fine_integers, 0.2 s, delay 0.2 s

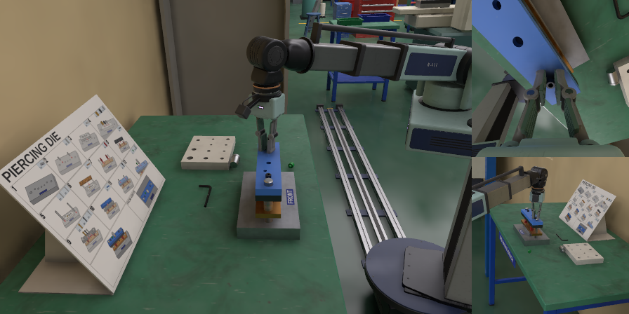R 470 563 145, 0 0 -100, 98 -20 0, 11. Base. Camera 174 1352 556, 39 -80 -46, -91 -42 -4
46987,56299,14533,-24365,-19795,-8,1150,0,0,0

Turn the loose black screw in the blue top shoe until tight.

46927,56297,14556,-24498,-19621,-10,2650,0,3,1
